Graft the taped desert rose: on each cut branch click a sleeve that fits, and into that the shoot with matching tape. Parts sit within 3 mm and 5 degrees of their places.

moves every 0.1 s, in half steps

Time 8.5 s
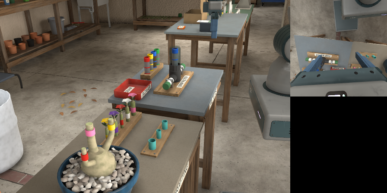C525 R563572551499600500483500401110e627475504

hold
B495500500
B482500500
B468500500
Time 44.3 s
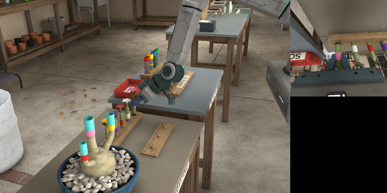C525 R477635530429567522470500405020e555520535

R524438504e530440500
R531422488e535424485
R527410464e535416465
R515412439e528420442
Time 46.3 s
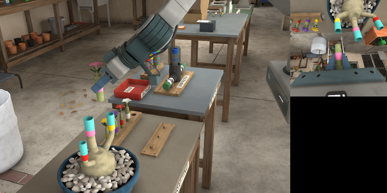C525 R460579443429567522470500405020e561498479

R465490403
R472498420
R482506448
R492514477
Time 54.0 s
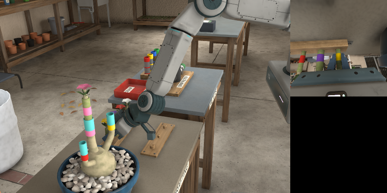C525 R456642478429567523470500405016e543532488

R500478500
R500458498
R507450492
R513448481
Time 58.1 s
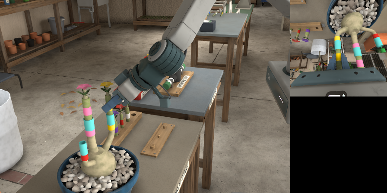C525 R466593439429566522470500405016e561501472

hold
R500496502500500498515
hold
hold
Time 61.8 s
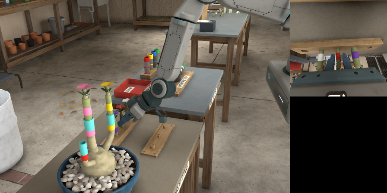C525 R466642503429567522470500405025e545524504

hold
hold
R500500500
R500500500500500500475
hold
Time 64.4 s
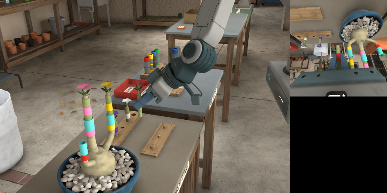C525 R486595444429567522470500405012e569491473

R447462404
R443466407
R435470409
R428474412
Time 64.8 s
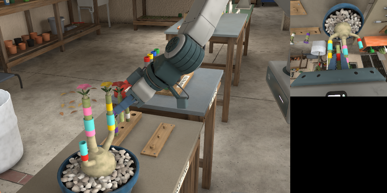C525 R474587424429567522470500405012e564500465

R420480418
R417486426
R422498446
R436508467
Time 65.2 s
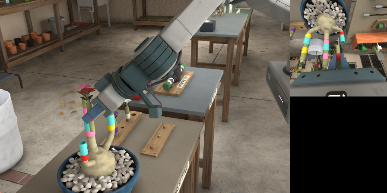C525 R457584408430568522470500405012e557519455

R461514487
R486514497
R498510500
hold
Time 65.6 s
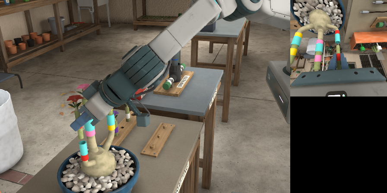C525 R453587406429567522470500405012e556526452

R500502502
hold
R500500502
R500500500
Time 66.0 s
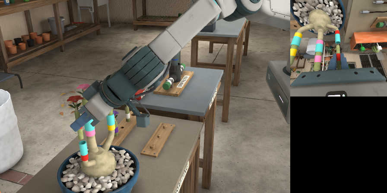C525 R452587406429567522470500405012e556526453

hold
hold
R502506498
R504512498
R504516498
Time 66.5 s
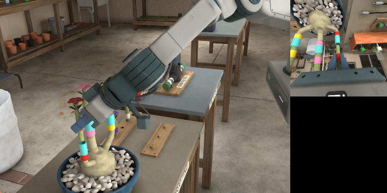C525 R453589406429567522470500405012e556527452

R502518500
R500524500
R500528500
R500530500
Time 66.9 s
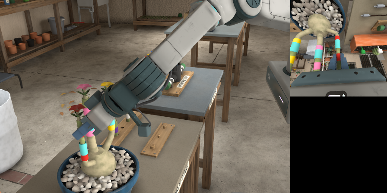C525 R453594406429567522470500405012e555529452

R500530502
R500532500500500498500
R500534500
hold
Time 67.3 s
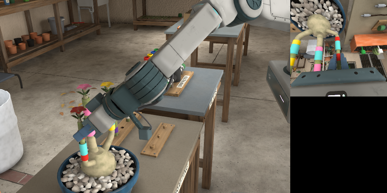C525 R453594406428565522470499405012e555530451

hold
hold
R500514500
R498498500
R500494500
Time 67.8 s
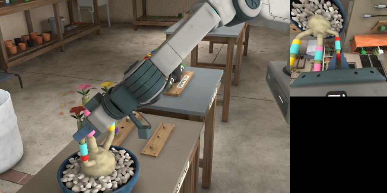C525 R453594406429567522470500405012e555529452

hold
hold
R500494500502500500520
hold
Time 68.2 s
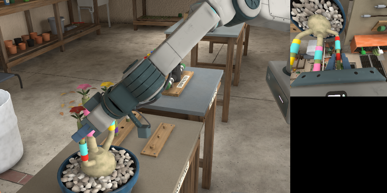C525 R453593406429567522470500405031e555529452

hold
hold
R508496499
R522482496
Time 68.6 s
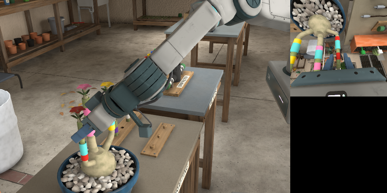C525 R454593405429567522470500405032e555529452

R543468489
R559460482
R570462477
R574466476
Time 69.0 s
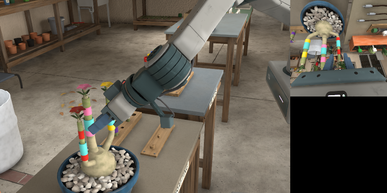C525 R467585402429567522470500405032e560517452

R566474479
R549482486
R529492492
R512498497
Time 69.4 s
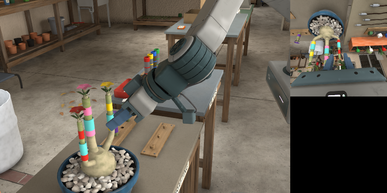C525 R476582399429567522470500405032e564509452

hold
hold
hold
hold
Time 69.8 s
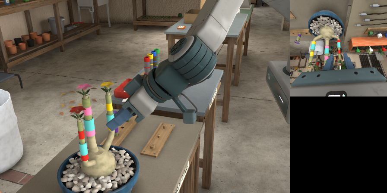C525 R476582399429567522470500405032e565509452

hold
hold
hold
hold
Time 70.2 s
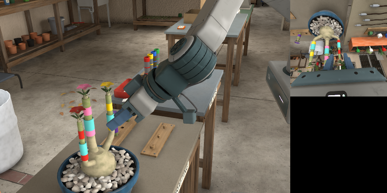C525 R476582399429567522470500405032e565509452

done
